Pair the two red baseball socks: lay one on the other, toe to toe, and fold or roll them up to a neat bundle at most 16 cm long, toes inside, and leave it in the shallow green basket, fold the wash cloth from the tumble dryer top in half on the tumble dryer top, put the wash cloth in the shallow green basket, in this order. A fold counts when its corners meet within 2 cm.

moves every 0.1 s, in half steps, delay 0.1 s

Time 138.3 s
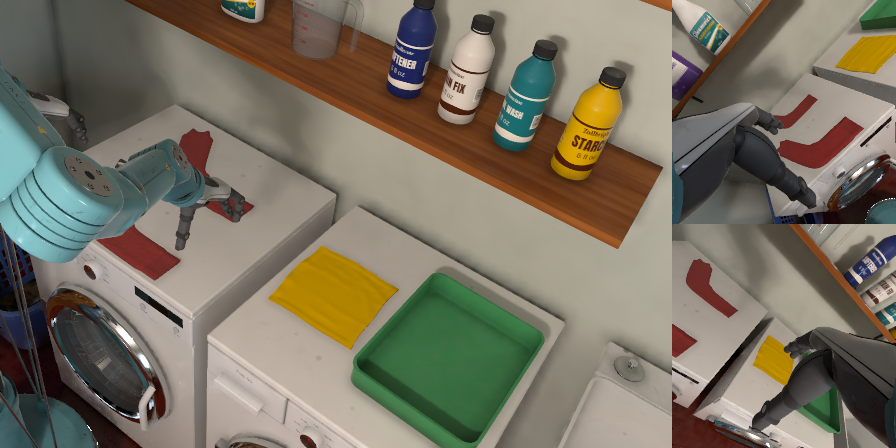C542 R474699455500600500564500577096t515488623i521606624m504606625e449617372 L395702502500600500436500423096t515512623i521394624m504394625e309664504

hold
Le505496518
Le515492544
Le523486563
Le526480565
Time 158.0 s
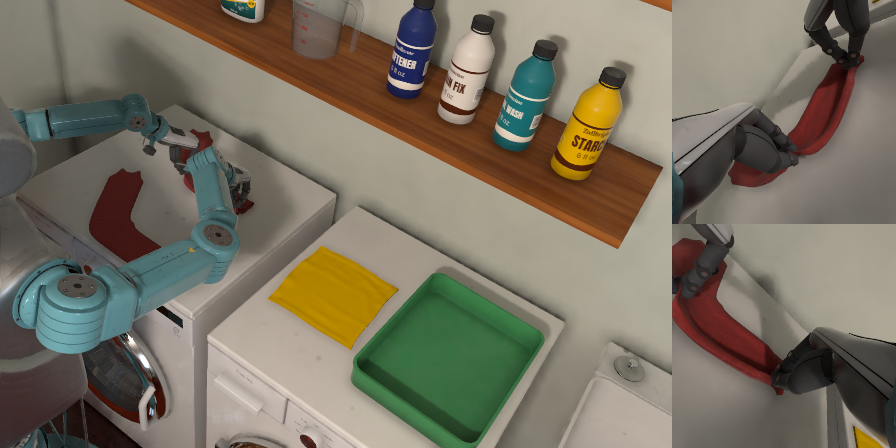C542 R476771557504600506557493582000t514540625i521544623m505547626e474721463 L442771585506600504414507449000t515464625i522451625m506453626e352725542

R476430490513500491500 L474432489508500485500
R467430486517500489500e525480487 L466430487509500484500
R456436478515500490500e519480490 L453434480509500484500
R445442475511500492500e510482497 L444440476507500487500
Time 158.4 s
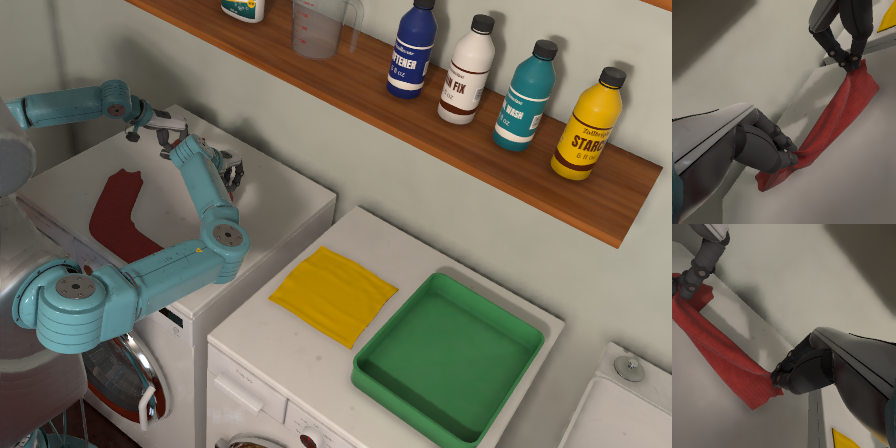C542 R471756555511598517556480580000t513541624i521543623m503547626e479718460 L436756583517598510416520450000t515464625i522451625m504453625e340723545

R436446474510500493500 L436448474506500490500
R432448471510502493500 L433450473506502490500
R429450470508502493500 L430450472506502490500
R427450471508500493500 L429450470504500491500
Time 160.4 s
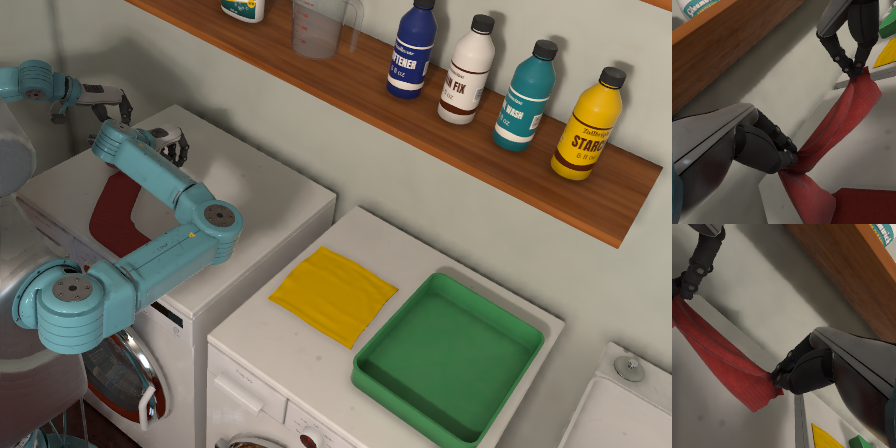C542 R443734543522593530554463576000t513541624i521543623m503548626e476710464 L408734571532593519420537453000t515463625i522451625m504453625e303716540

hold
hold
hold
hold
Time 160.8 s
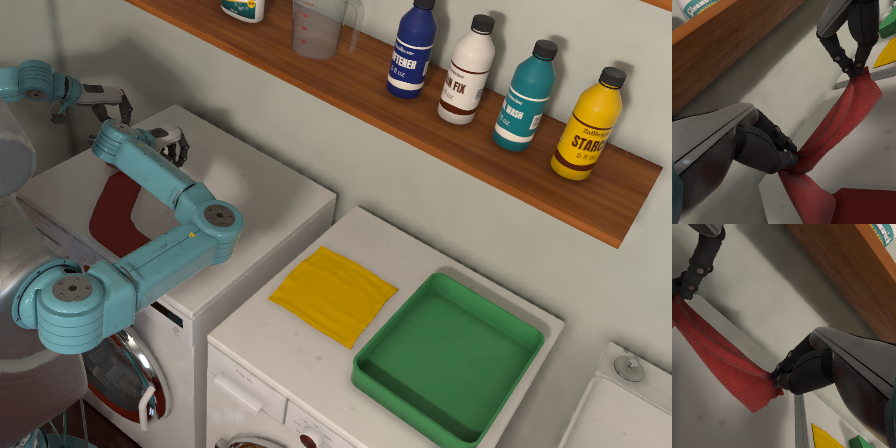C542 R443734543522593530554463576000t513541624i521543623m503548626e476710464 L408734571532593519420537453000t515463625i522451625m504453625e303716540

R499526473 L498526476
R499550448 L498550451
R498562437 L500562436
R499562439 L500562436
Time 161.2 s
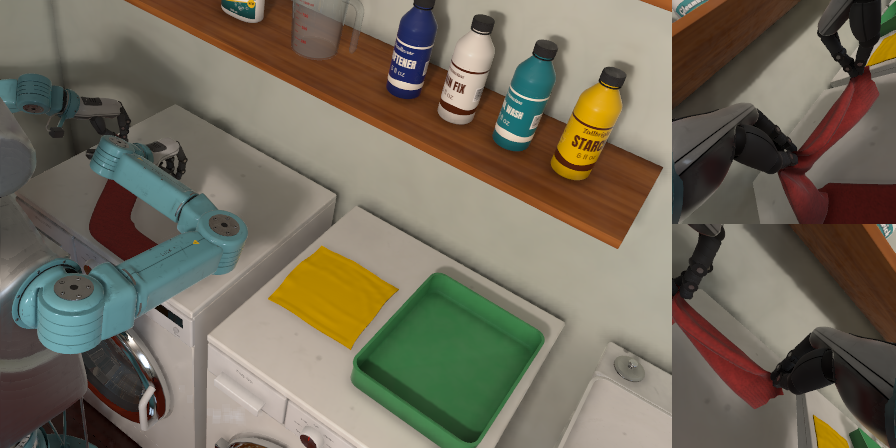C542 R443740536522593530554463576000t513541624i521543623m503548626e478714462 L408741565532593519420537453000t515463625i522451625m504453625e301718539

R499562439e521534471 L499562439
R499562439e518532470 L499560439
R499562439e515534469 L499562439
R499562439e513536470 L499562439
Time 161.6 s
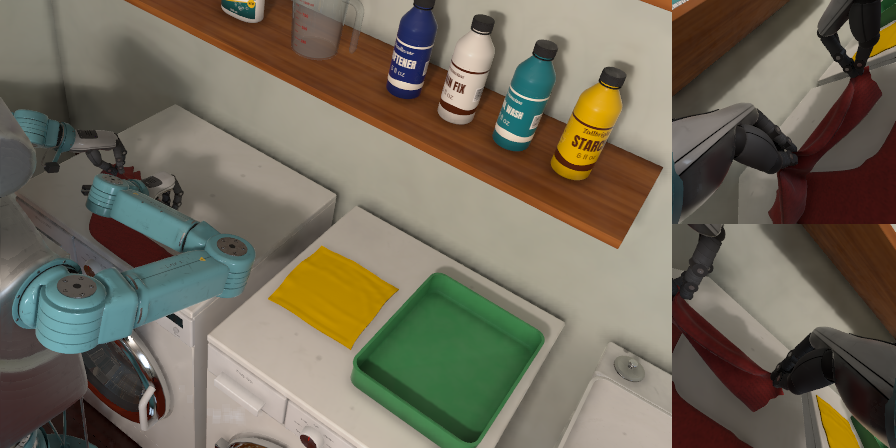C542 R443753523522593530554463576000t513541624i521543623m503548626e483722455 L408754552533593519420538453000t515463625i522451625m504453625e300724536

R497560440e511534469 L497560440e501534486
R497556445498500501500e509532470 L499556444499502503500
R498544454490500507500e506524474 L498546454494500510500
R497536465480502513500e507516480 L499536464488500520500
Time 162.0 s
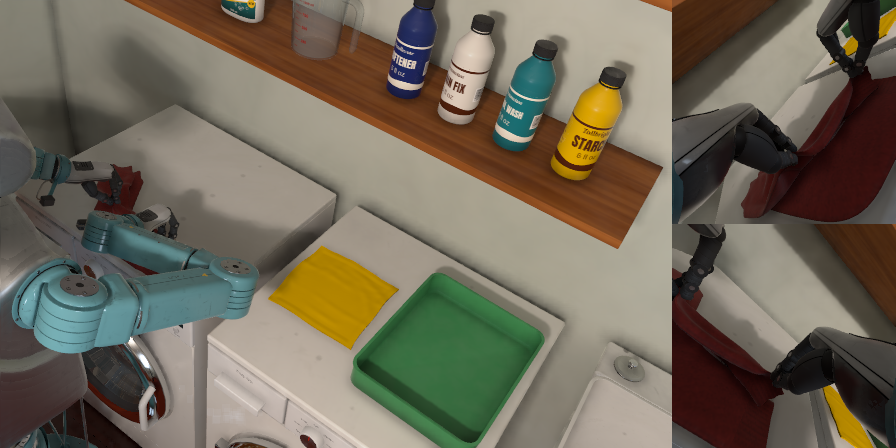C542 R442766511521593529554464576000t513541624i521543623m503548626e485729448 L407766539531593518419536453000t515463625i522451625m504453625e300732533

R496528475474500519500e506508485 L498526471484500529500
R496522480470500521500e508504489 L497522477481500533500
R496518480469500522500e506502490 L496520480481500533500
R494516481470500521500t507534481i497482489m502487492e504502491 L496516480482500530500t505463481m502511493
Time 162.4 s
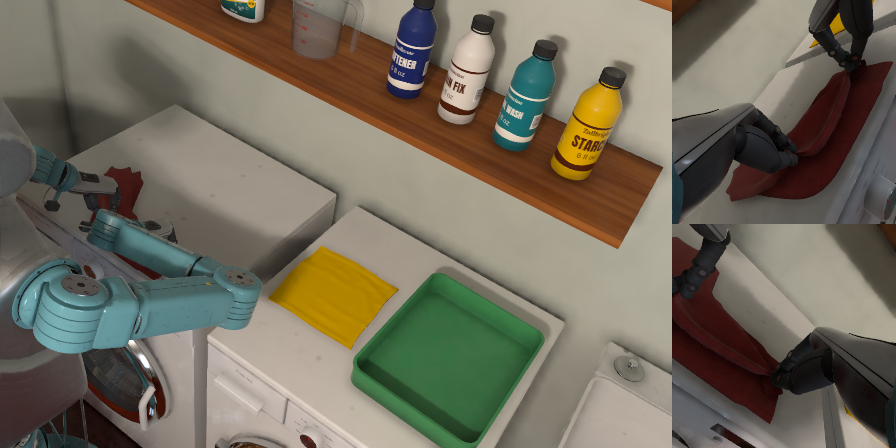C542 R441772505508599511557487581000t513541624i521543623m503548626e487732445 L406772533511599507415513449000t515463625i522451625m504453625e307734535

R495508487483500514500t505521490i499494496m501498496 L494508485490500519500t503476489i498512494m501501497
R496502493t503495498i501516502m500518500 L493502492495500507500t501502498i499488501m500481501
R494498494t502476501i502533503m500529501 L494498497t500521500i500473501m500471501
R494498494t502468502i500528502m501526501 L494498497t500527500i500474500m501474500
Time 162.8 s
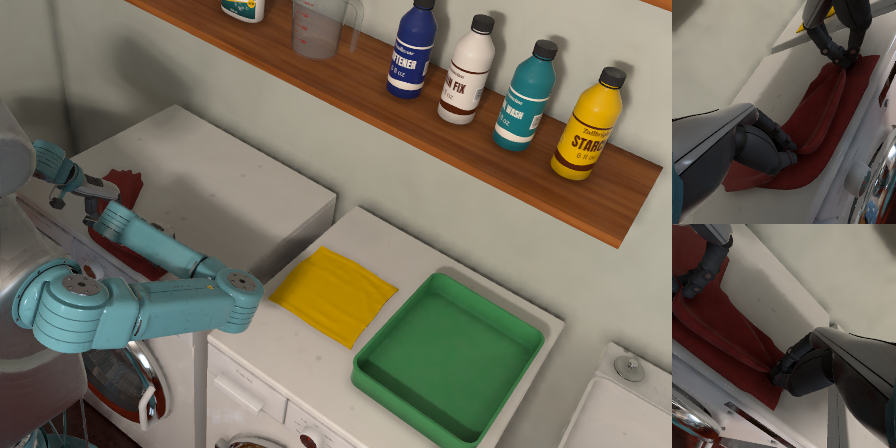C542 R439773502500600500558500582000t514541623i523551624m504557625e488732443 L404774530500600500414500449003t515462623i522445626m504443625e313734537

R497498495t500476501i499522500m501516500 L494498497i499478499m501484500
R497498495i498510499m500508499 L494498497t500509500i499490499m500492500
R496498493t500498499 L494498497i499496499m500496500
R494494494i499502500m500502500 L496494500
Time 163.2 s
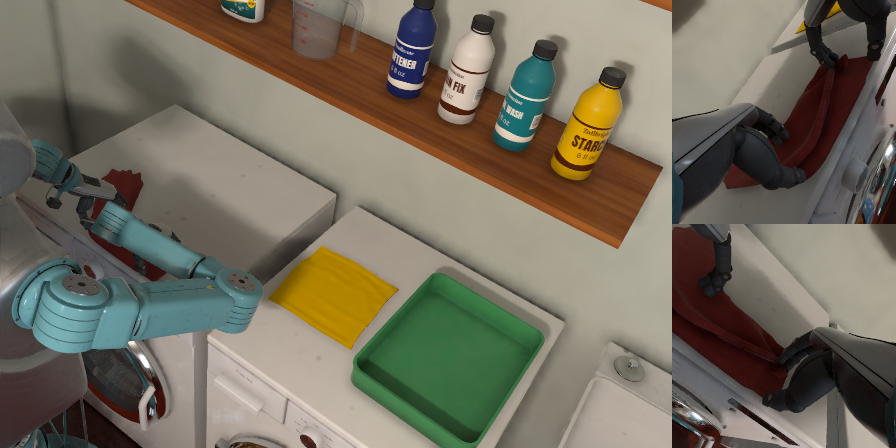C542 R438773501500600500558500582051t515513624i522579625m504579625e487732443 L403773529500600500414500449052t515487624i521419625m504421625e312734537

R496472497 L499474514
R501448502e508462519 L500454530
R511442508500494500500e518442513 L501454540500496500500
R521450514500488500500e524446498 L503464544500488500500t500501500i500499500m500498500
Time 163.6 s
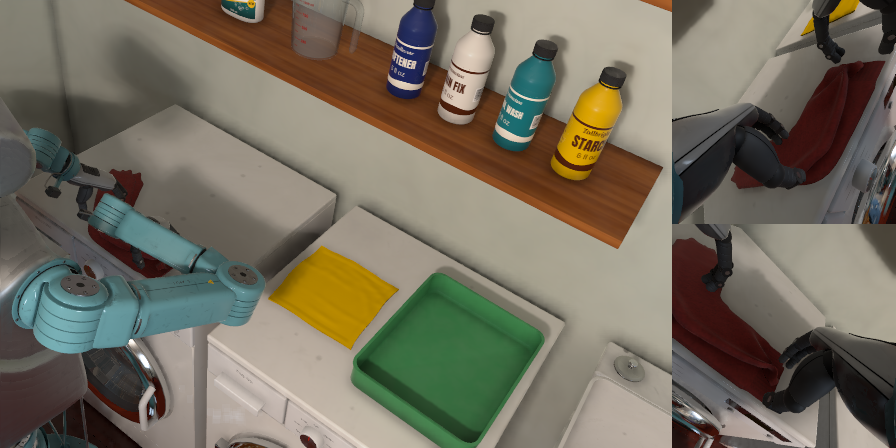C542 R438765500500600500557500582052t515514624i521580626m504581625e488729445 L403767533500600500414500449052t515487624i521419625m504420625e311731538

R533462523500478500500 L504480550500476500500
R543474529500470500500 L504492554500468500500
R550480534500466500500 L504500557500464500500
R552480533500464500500 L504502557500464500500
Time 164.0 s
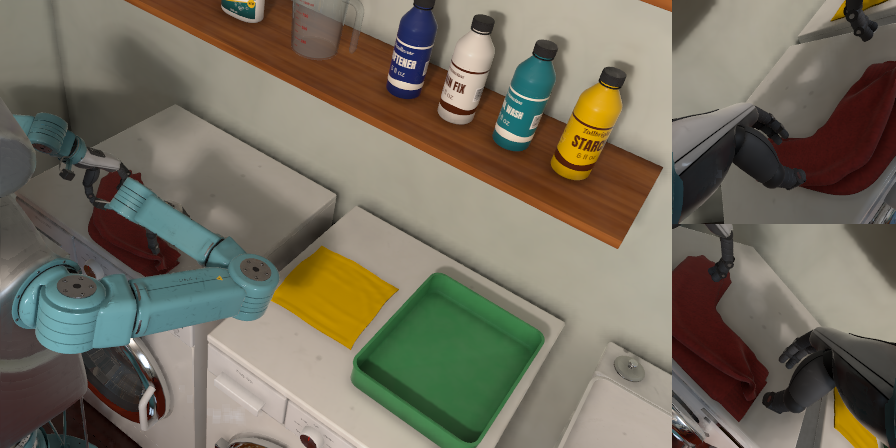C542 R446758505500600500542500591052t515514624i521580626m504581625e494720442 L403763544500600499425500434054t515488624i521419625m504418625e313729540

R552480533500464500500 L505502559503464501500
R551482536500464500500 L504504557503464501500
R551482536501464502500 L504504557500464500500
R549482532501468502500 L505502559500464500500
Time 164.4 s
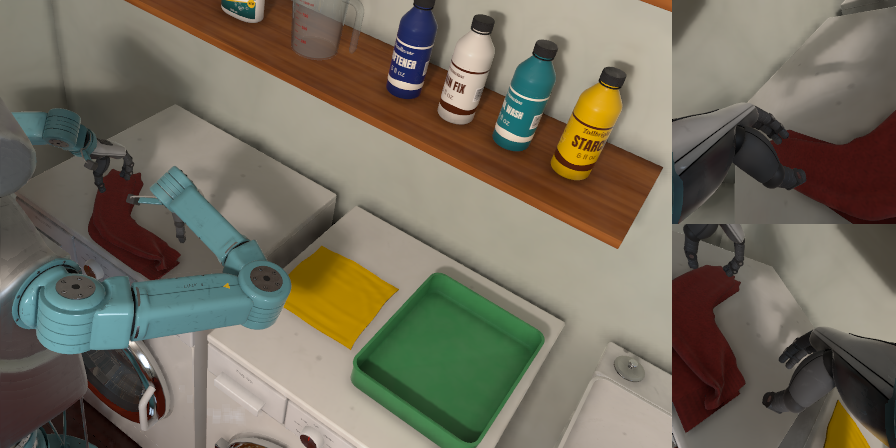C542 R457754513500600499517501599052t515514624i521580626m504581625e499715434 L404764556500600500445500416054t515488624i521419625m504418625e318730541

R531488520502480499500 L503502560502464499500
L502504558502464499500
R500500500 L504504557500464500500e533496507
Re502494499 L504504557501462502500
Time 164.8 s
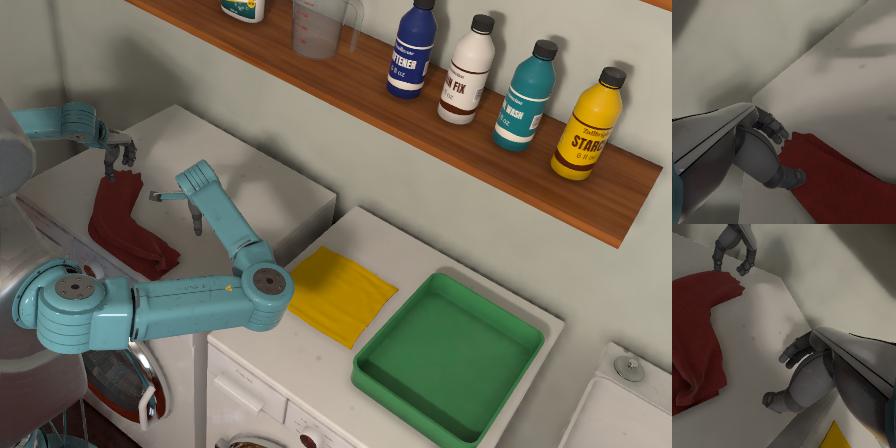C542 R462752516500600500504500600052t515514624i521580626m504581625e501713431 L405764569500600499469499405054t515488624i521419625m504418625e324731542

L504504557503462501500
L504502553502466499500
L502500533500480500500
L500500513
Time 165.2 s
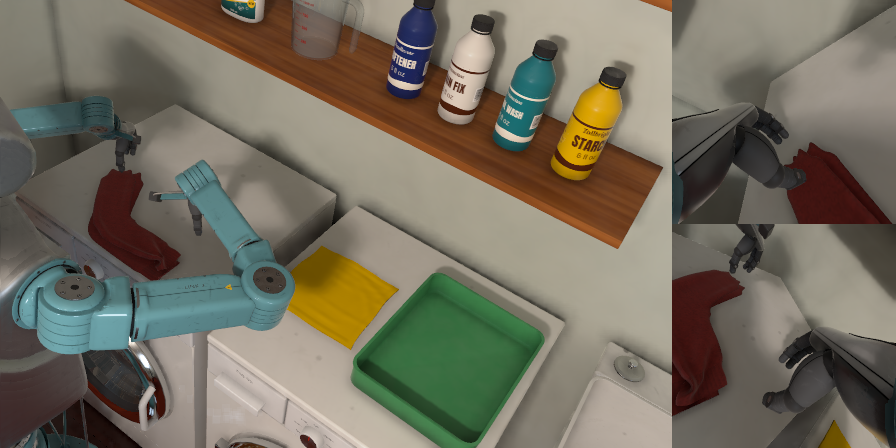C542 R462752516500600500505500600052t515514624i521580626m504581625e501713431 L405765580500600499495499400054t515488624i521419625m504418625e332730543

hold
L500500500502500499500
hold
hold
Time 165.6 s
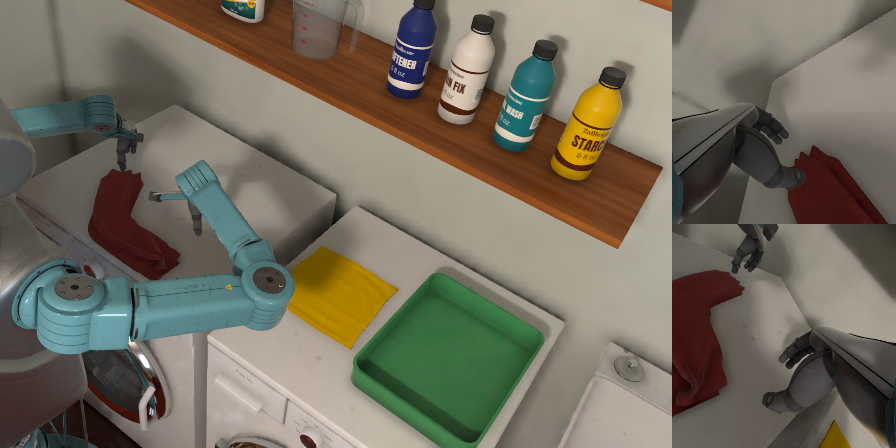C542 R462752516500600500505500600052t515514624i521580626m504581625e501713431 L405765581500600500496500400054t515488624i521419625m504418625e333730543

hold
hold
hold
R499500498
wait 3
L492522502
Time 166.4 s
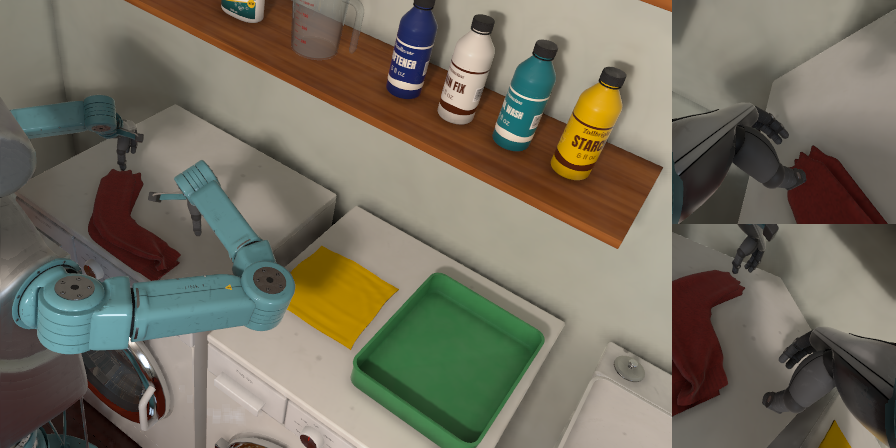C542 R462752516500600500505500600052t515514624i521580626m504581625e501713431 L405765581500600500495500400054t515488624i521419625m504418625e333730543

L488542502
L488546502
L493540499
L497536499
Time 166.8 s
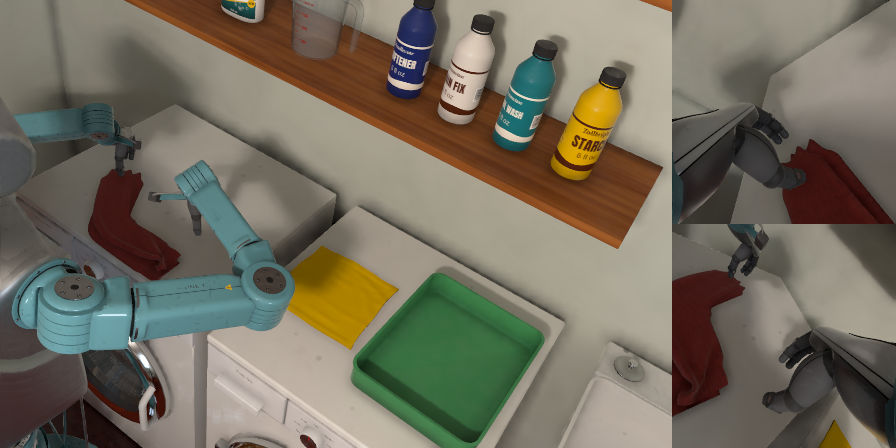C542 R462752516500600500505500600052t515514624i521580626m504581625e501713431 L403772582500600500495500400054t515488624i521419625m504418625e331733541

L500532500t500497500i500503500m500503500
L501520497t500495500i500505500m500505500
L499514494
L499514494t501495500i500504500m500505500
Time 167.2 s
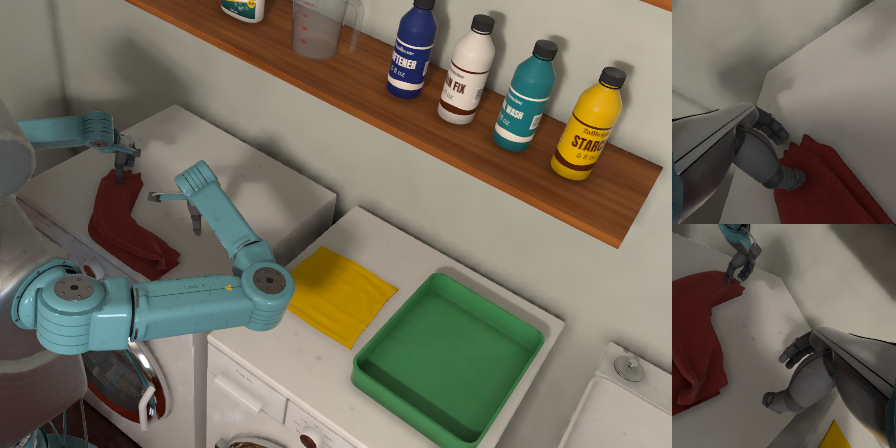C542 R462752516500600500505500600052t515514624i521580626m504581625e501713431 L403776581501600500495500400051t514487624i521421625m504421625e330735540

L497514495t501496500i500504500m500505500
L496514493t501496500i500504500m500505500
L498514492t501496500i500504500m500505500
L499514494t501496500i500504500m500505500
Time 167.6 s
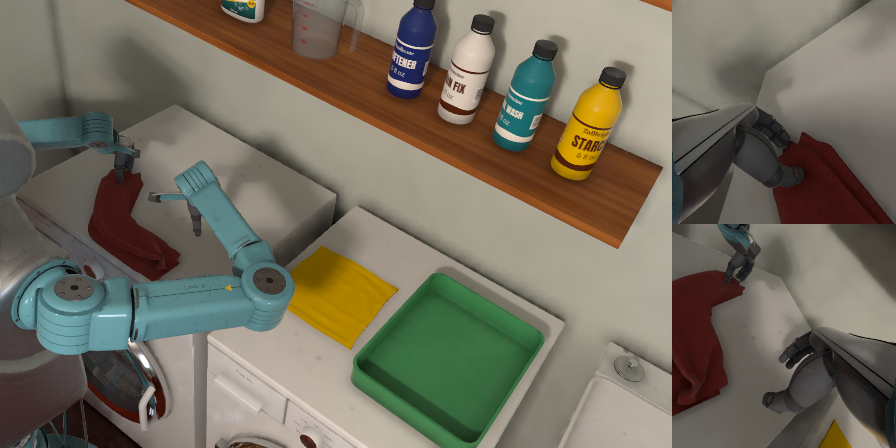C542 R462752516500600500505500600052t515514624i521580626m504581625e501713431 L403776580501600499495499400041t514483624i521426625m504427625e330735540

L499514494t501496500m500505500
L498514492i500504500m500505500
L498514492t501497501m500505500
L497514495t501498501i500503500m500505500
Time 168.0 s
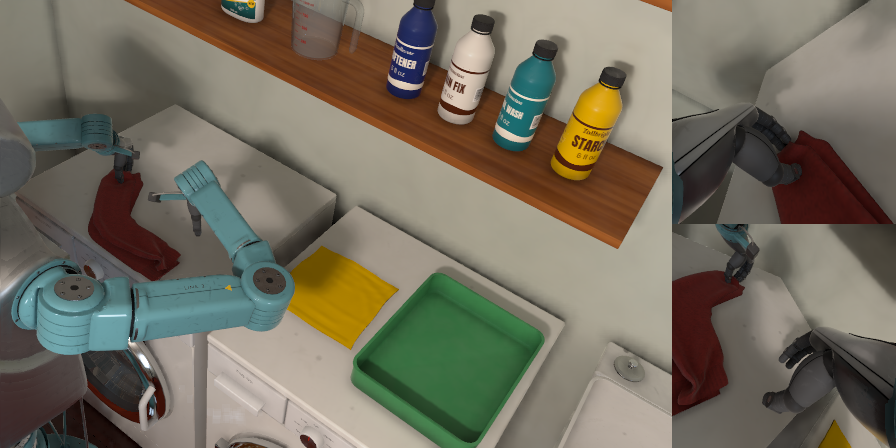C542 R462752516500600500505500600052t515514624i521580626m504581625e501713431 L403776579501600499495499400032t514478623i521430625m504433625e330735540

L497514495t501498501i500503500m500505500
L498514492t501497501i500503501m500505500
L498514492i500503500m500505500
L498514492t501497501i500505500m500505500
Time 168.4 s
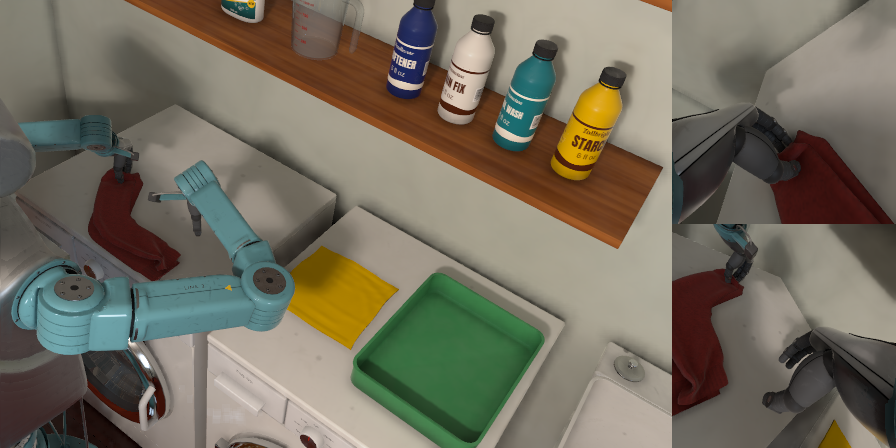C542 R462752516500600500505500600052t515514624i521580626m504581625e501713431 L403776578501600500495500400022t514474624i521434625m504439625e329735540

Lt501497501i500506500m500505500
L499514494t501497500m500505500
L498516492t501496500i500505500m500505500
L498516492t501496500i500506500m500505500
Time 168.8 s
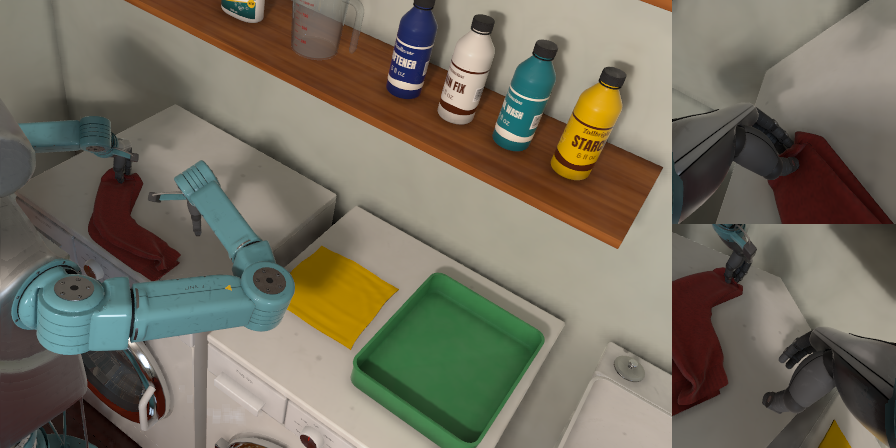C542 R462752516500600500505500600052t515514624i521580626m504581625e501713431 L403776577501600500496500400012t514469624i521440626m504445625e329736540

L496514493i500506500m500505500
L496514493t501497501i500506500m500506500
Lt501497501i500507499
L499516494t501496500i500508498m500503498
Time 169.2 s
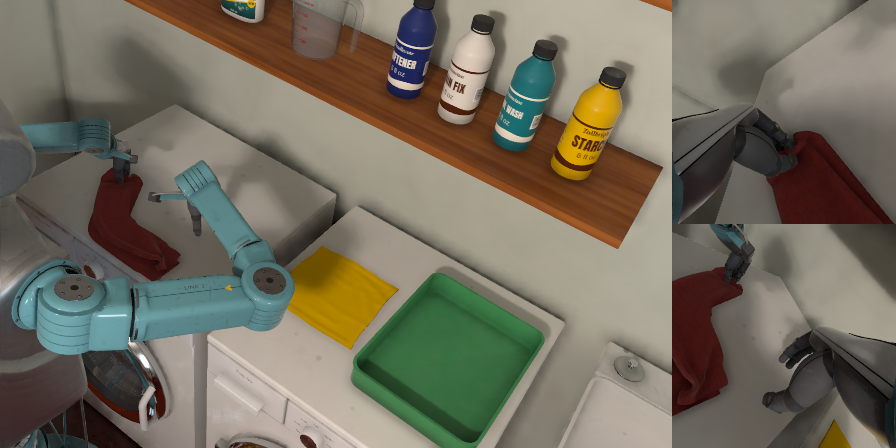C542 R462752516500600500505500600052t515514624i521580626m504581625e501713431 L403776575501600500496500400003t514465624i521445626m504449627e329736540

L499516494t501493498i500509497m500506497
Lt503479492i498517493m501512494
Lt505468485i497525488m501516492
Lt506464482i498527486m501517490
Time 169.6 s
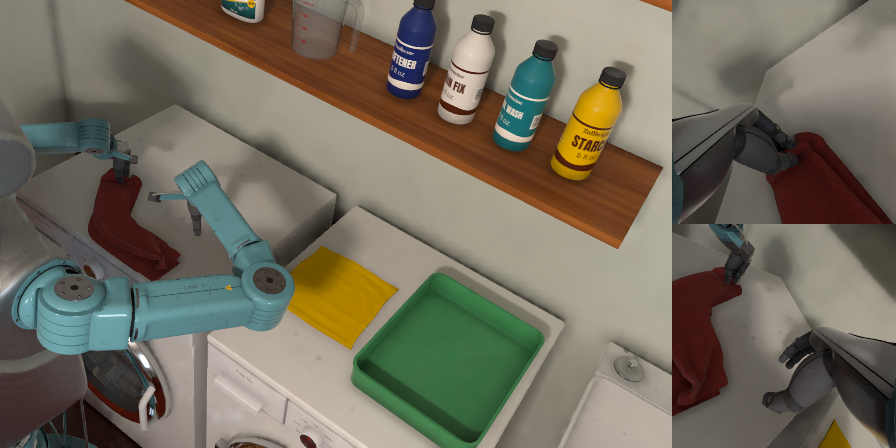C542 R462752516500600500505500600052t515514624i521580626m504581625e501713431 L403776575501600500496501400001t514463624i520447626m504449627e329736540

Lt506465482
hold
R502502504
hold
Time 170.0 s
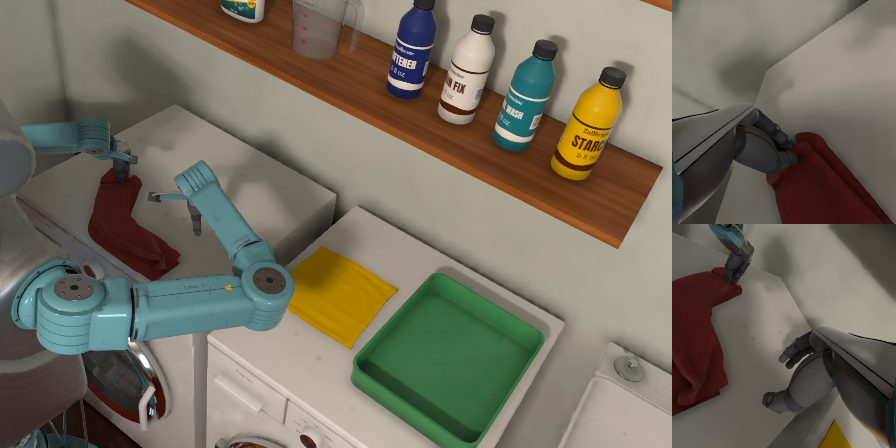C542 R462752516500600500505500600052t515514624i521580626m504581625e501713431 L403776575501600501496501400000t515463624i522447626m504449627e329736540

hold
Lt505465482
hold
L498500492503500501500i497527486e496494502
L498474480510500501500
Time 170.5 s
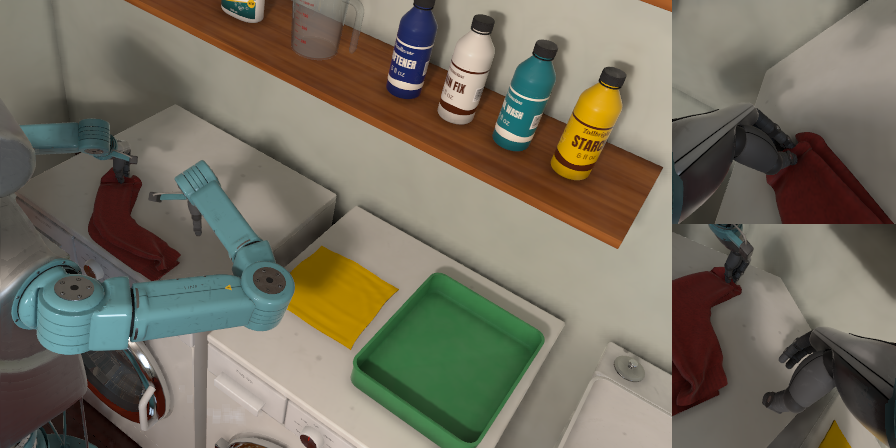C542 R462752516500600500505500600052t515514624i521580626m504581625e501713431 L403776575501600501496501400000t515463624i522447626m504449627e329736540

L498452471514500501500
L499444464518500499500i497527486
L499450457520500498500
L501460447524500498500
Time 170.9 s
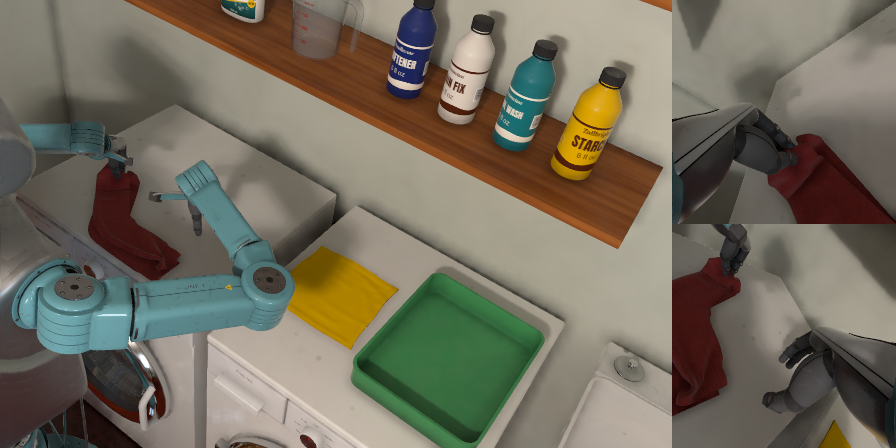C542 R462752516500600500505500600052t515514624i521580626m504581625e501713431 L403767569501599512496512401000t515463624i521447626m504449627e328734540

R500500500 L503472446522500499500
L501482456518500499500
L501490468514500501500e514498501
L508492468512502501500e518468517
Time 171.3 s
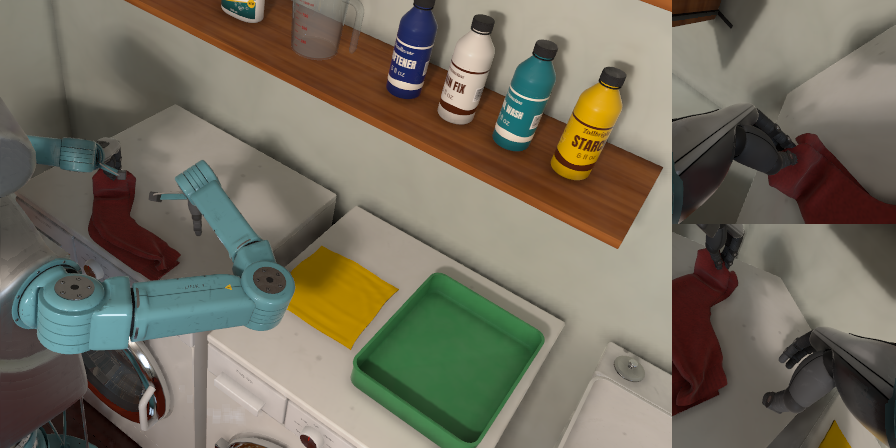C542 R462752516500600500505500600052t515514624i521580626m504581625e501713431 L403761559502596527496527404000t515463624i522447626m504449627e331735540

L508492468511502499500e524412537
L500502466512498501500e538380541
L497514461512498501500e561376528
L497526456512498501500e579394512
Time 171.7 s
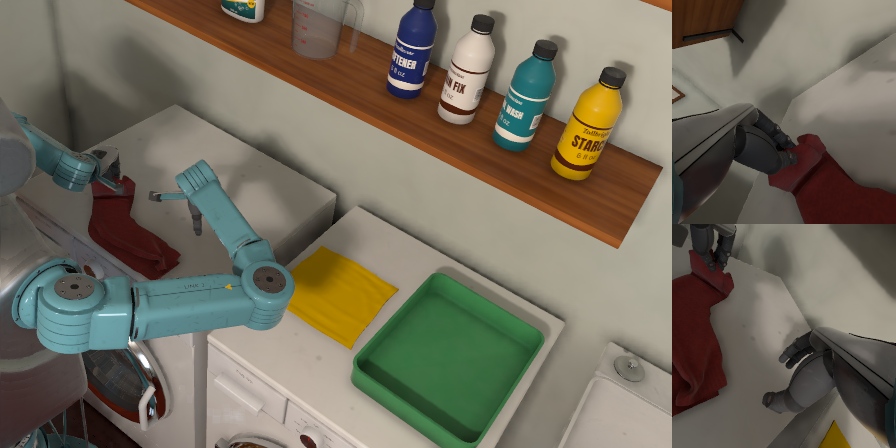C542 R462752516500600500505500600052t515514624i521580626m504581625e501713431 L404761551503593537496537407000t515462624i522447626m504449627e340714547

L498532458514498501500e593414495
L497532461514498501500e602434479
L499534460513500500500e606452465
L500534459513500500500e608466455
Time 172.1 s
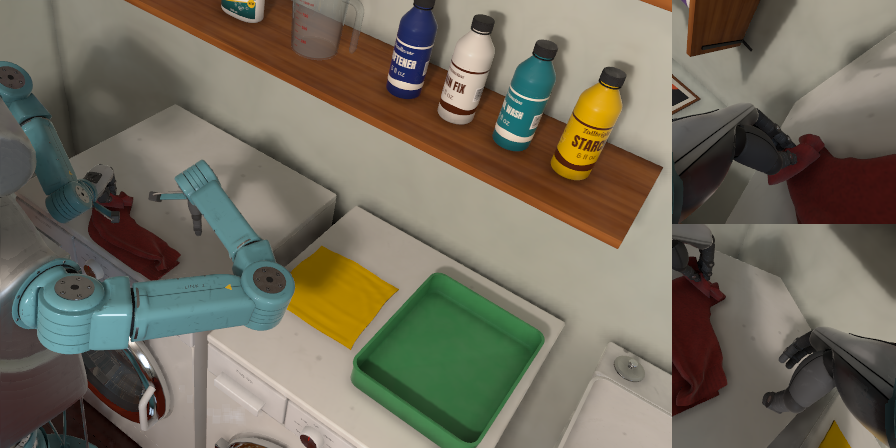C542 R462752516500600500505500600052t515514624i521580626m504581625e501713431 L403767544503589546496546411000t515462624i522447626m504449627e355702545

L500532459512498501500e603480446
L500520470509498500500t503475489i498518492m500509494e569490460
L500504487t501499498i499493500m500490498e531492478
L499496494t501521501i501478500m500474500
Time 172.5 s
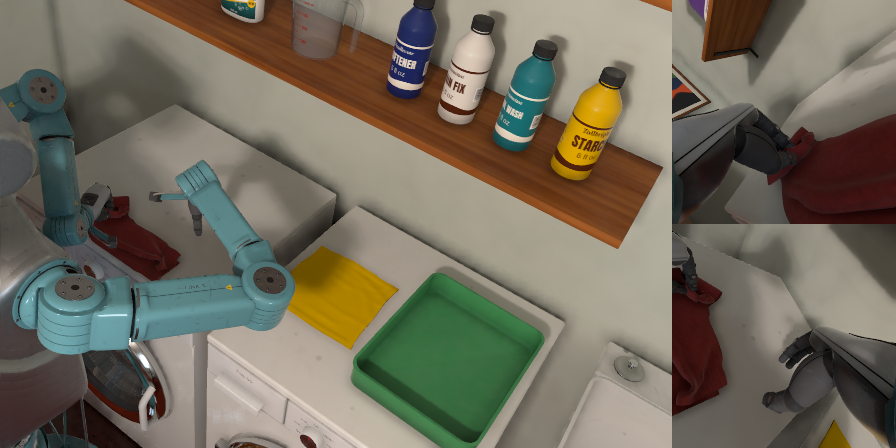C542 R462752516500600500505500600052t515514624i521580626m504581625e501713431 L403772537503585553497553416000t514462624i519446626m503449627e375697536

L500494496t501527501i503474499m501472500
L500494496t501525501i502477498m501481499
L500494496t500511500i500490499m500492499e506492494
L500494496t500502500m500498499e508488493
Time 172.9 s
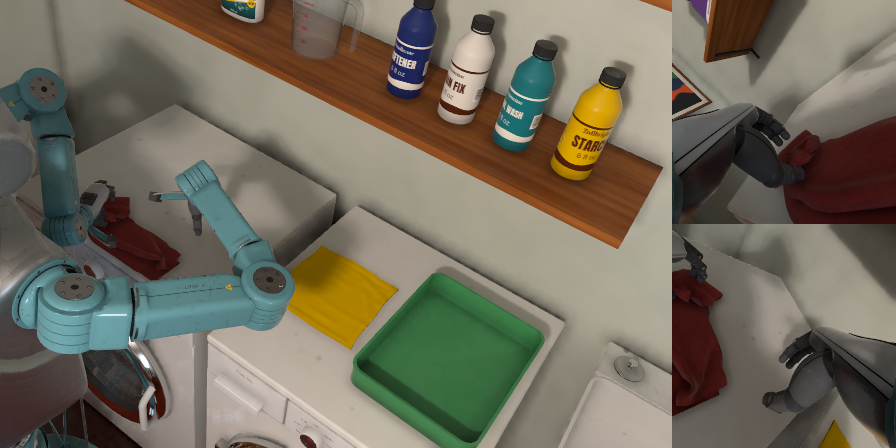C542 R462752516500600500505500600052t515514624i521580626m504581625e501713431 L403770536503585553497553415053t515487624i522419625m504420626e377695535

L499492494
L499476489492500502500
L500458487483500502500
L499452498479502503500
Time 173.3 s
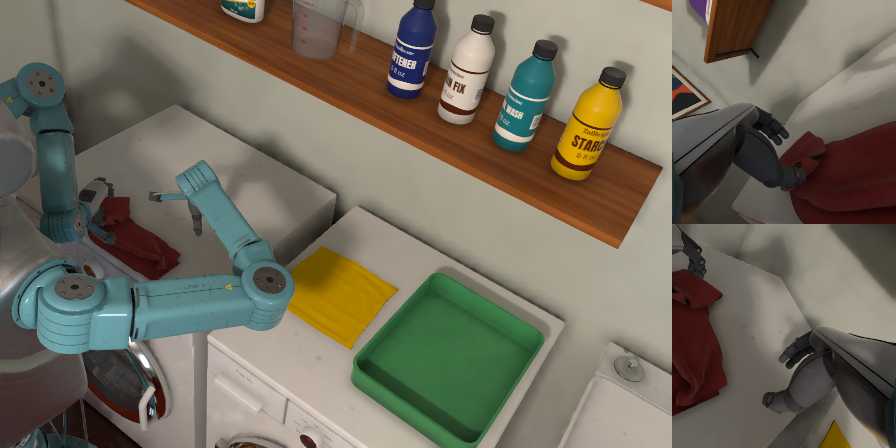C542 R462752516500600500505500600052t515514624i521580626m504581625e501713431 L403767534502587550496550413052t515487625i521419625m504420625e376692535

L497458515479504503500t500497500i500502500m500502500e441436521
L497466545481510503500t500496500m500501500
L497474574481516503500t501487498i500507499m500504499
L496480593481518503500t500499500i500501500m500501500e363488540
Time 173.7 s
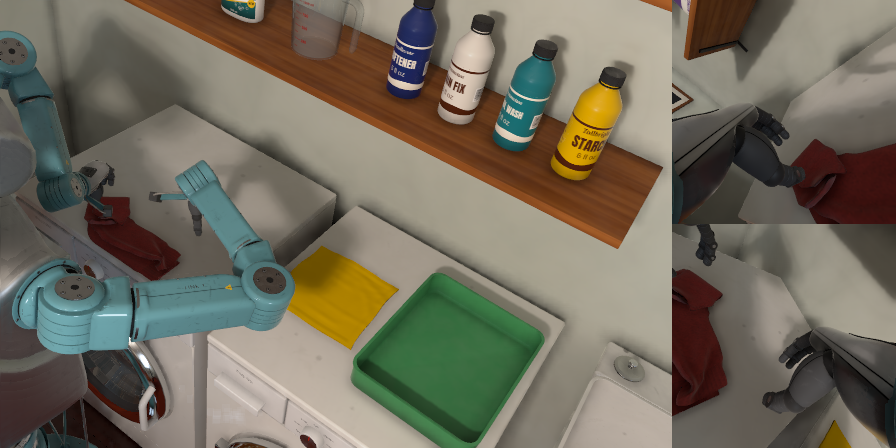C542 R462752516500600500505500600052t515514624i521580626m504581625e501713431 L403759540502593536491536407048t515484625i521421625m504421625e364680539

R496500502i500499500m500499500 L494482601481518503500i500501500m500501500e350524538
R469506522 L494482606484518504500e360536528
R433514545 L494484606484520504500e385528510
R414514560 L495482608484518504500e412522502
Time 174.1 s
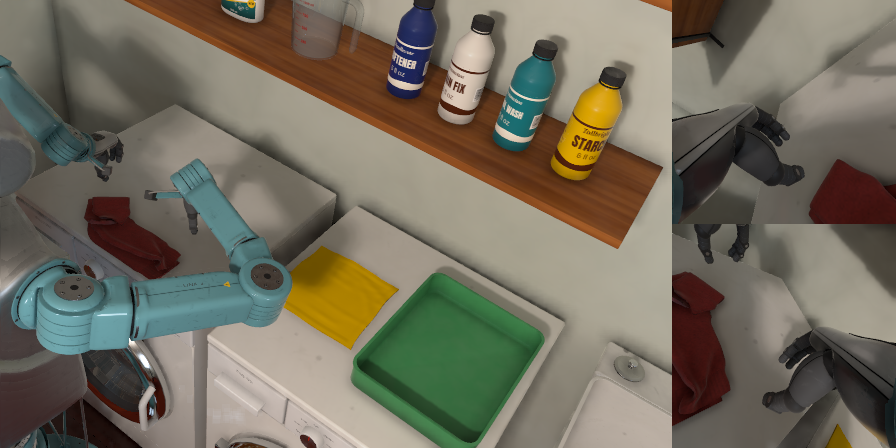C542 R458753519500600500505500600052t515513624i521580626m504580625e500713434 L402755560503597523477523405045t515483625i521423625m504422625e335681546

R410514560 L494484606484518504500e438518499
R411514562 L495486605482518505500
R411516562 L495484605482518505500
R408518561e424504571 L494484603484518504500
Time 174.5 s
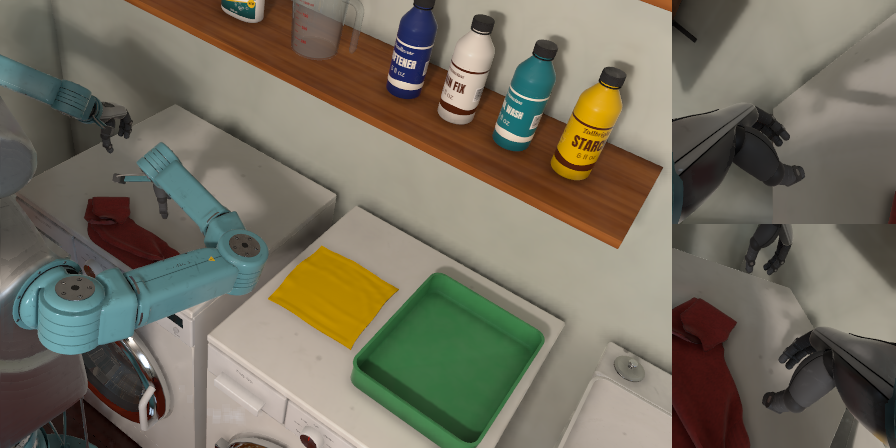C542 R438756532500600499505501600052t515513624i521580626m504580625e488715452 L401751582501600510464509407046t515483625i521423625m504422625e321684546

R409516563e420500566 L495486600483518502500
R411514562e414500560 L499490569489514501500
R411516562e412486557 L500496530497506499500
R410516560e405480551
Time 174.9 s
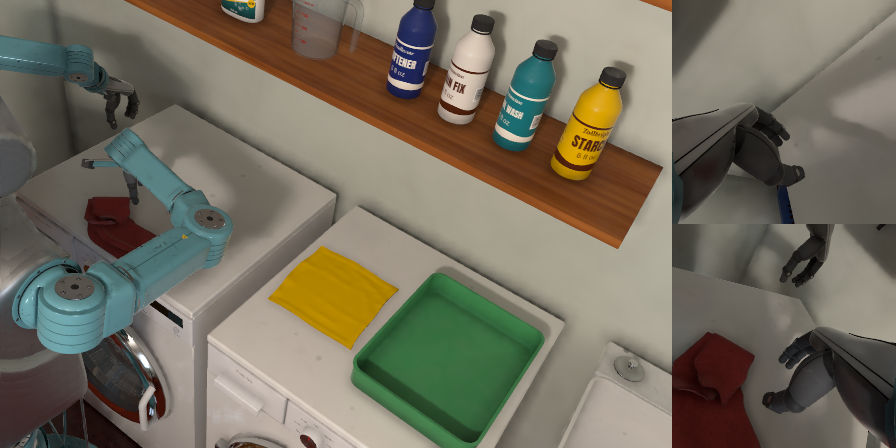C542 R419760546500600499505501600052t515513624i521580626m504580625e471716466 L400749599500600500454500411046t515483625i521423625m504422625e323685546

R413514561e399488544
R441510541
R477504517
R499500503
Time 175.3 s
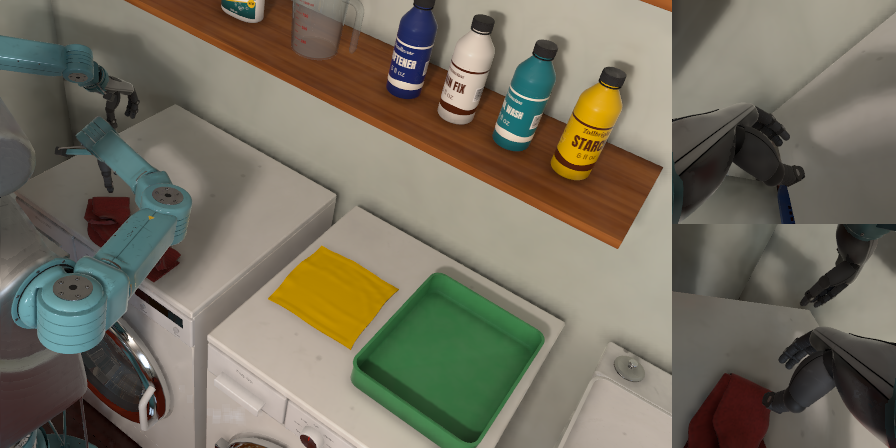C542 R404762556501600499505501600052t515513624i521580626m504580625e451713475 L399749599501600500454500411046t515483625i521423625m504422625e323685546

hold
hold
Re498520496
Re490542494
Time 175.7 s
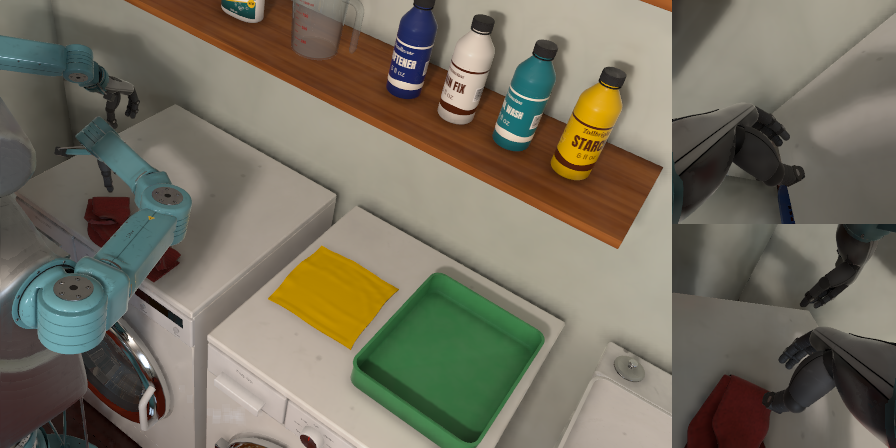C542 R404762556500600500505500600052t515513624i521580626m504580625e451713476 L400749599501600500454501411046t515483625i521423625m504422625e323685546

Re484554491
Re478554489
Re474552489
R500502500500500500500e469548489
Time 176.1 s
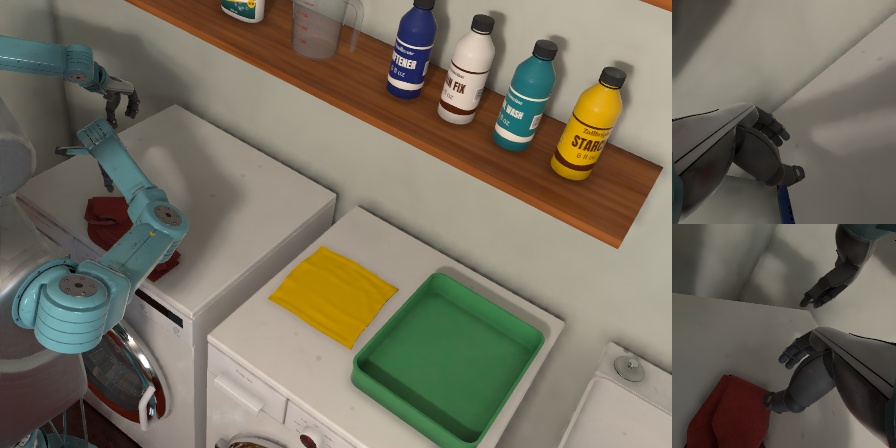C542 R404762556500600500505500600052t515513624i521580626m504580625e448723474 L400749599501600500454500411046t515483625i521423625m504422625e323685546

Re467542489
hold
hold
hold
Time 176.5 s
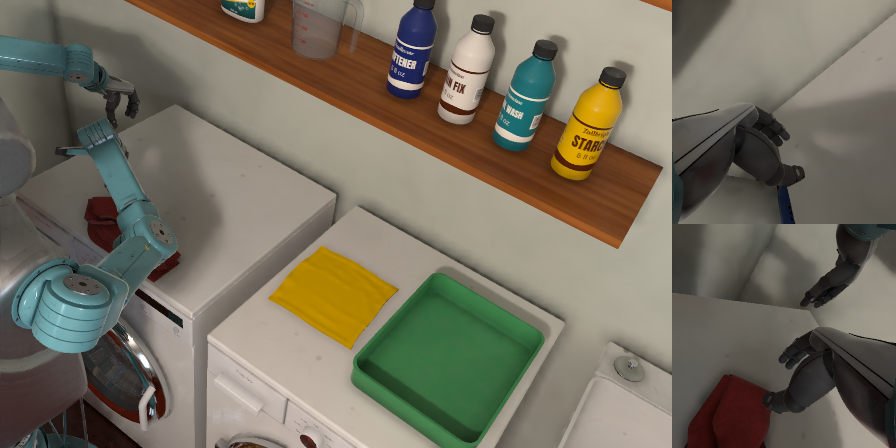C542 R404762556500600500505500600052t515513624i521580626m504580625e442731472 L400749599501600500454500411046t515483625i521423625m504422625e323685546

hold
R493522490e507510496
R487546480e516514491
R487556480e520510491
R491550487e515504494
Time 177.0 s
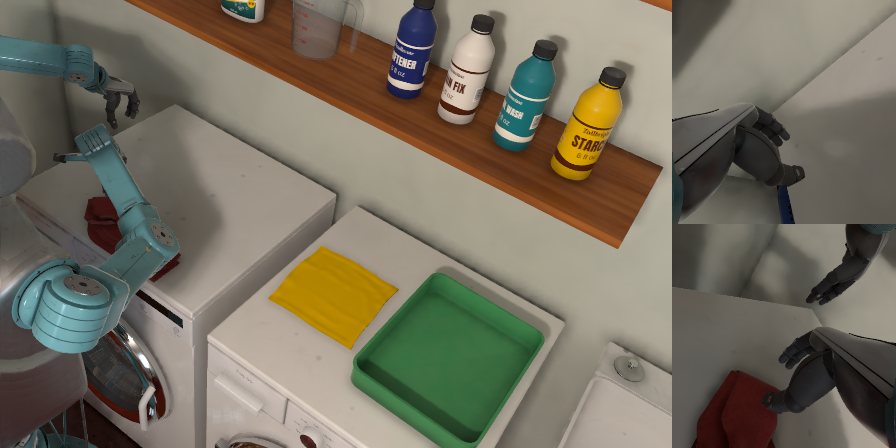C542 R403767554500600500505500600052t515513624i521580626m504580625e444733471 L400749599501600500454500411046t515483625i521423625m504422625e323685546

R496544493e512502498
R499538498t500503501i500497500m500497500e509496500
R501524497t500505501i500495500m500495500e510494501
R502516495i500495500m500495500e511496499
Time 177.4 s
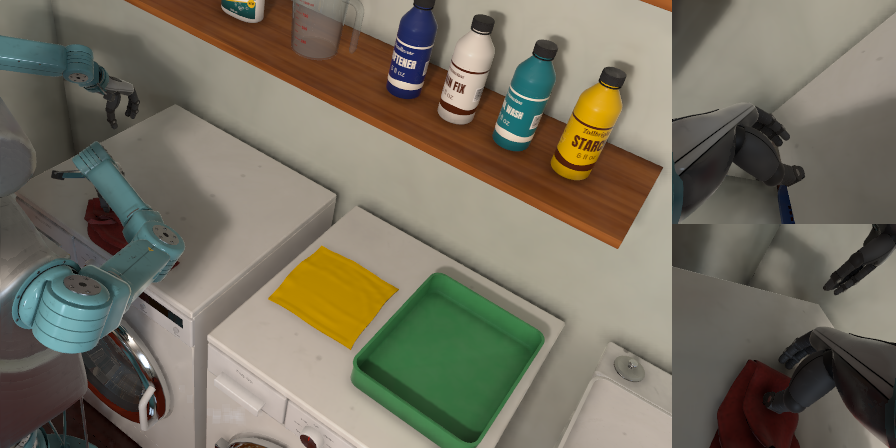C542 R401776552500600500504500600051t514514624i521579626m504579625e446732470 L400749599501600500454500411046t515483625i521423625m504422625e323685546

R503518494t501504500i500495500m500495500e511500499
R503518494t502504500i500494500m500495500e512500496
R502516492t502504500i500494500m500495500e512500498
R503516494t501504500i500494500m500495500e512500498
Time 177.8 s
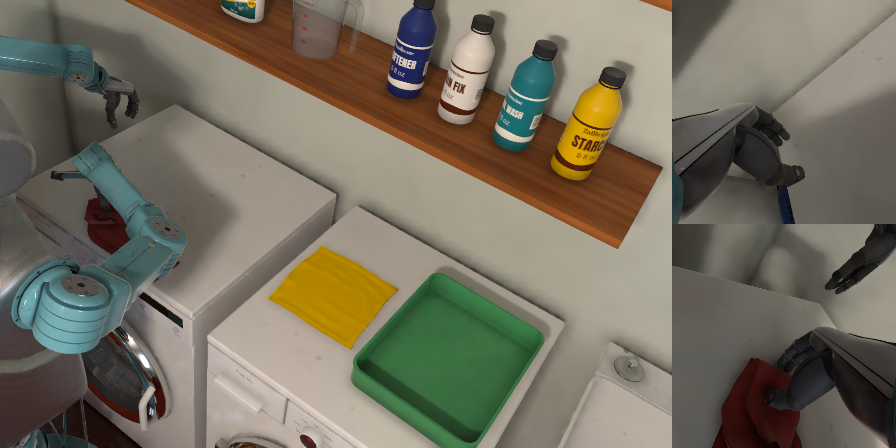C542 R401776551500600499504501600039t514519624i521572626m504573625e448730471 L400749599501600500454501411046t515483625i521423625m504422625e323685546

R502516495i500494500m500495500
R502516495t501503501i500494500m500495500
R503516494i500494500m500495500
R503516494t501503501i500494500m500495500
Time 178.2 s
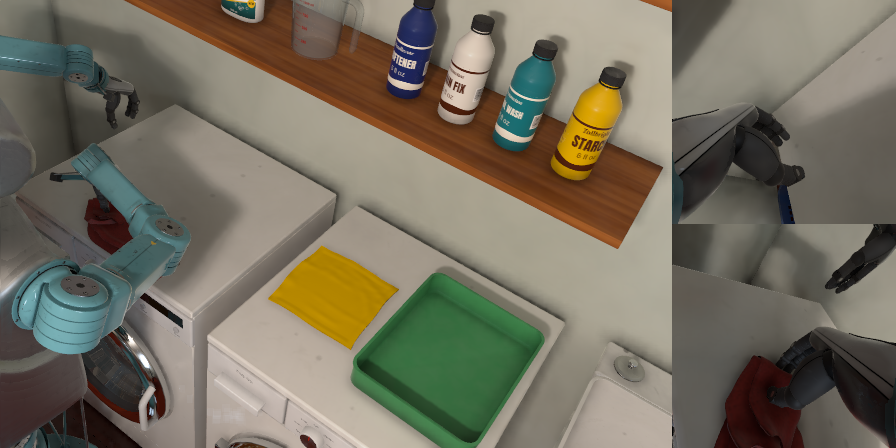C542 R401776550500600499504501600028t514523624i521565626m504567625e450729471 L400749599501600500454501411046t515483625i521423625m504422625e324685546

R503516494t501503501i500494500m500495500
R502518492t501504501i500493500m500494500
R502518492t501504500i500493499m500494499
R501518493t501505500i500493499m500494499
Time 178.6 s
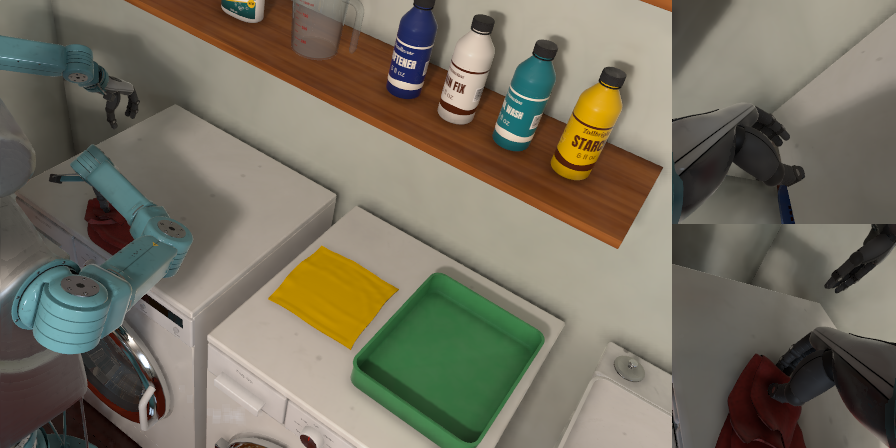C542 R401776548500600500504500600017t514528624i521558626m504561626e451730471 L400749599501600500454501411046t515483625i521423625m504422625e323685546

R502518495t501505500i500493499m500494500
R503518494t501499500i500494499
R502518492i500493499m500495500
R502518492i500497499m500493499
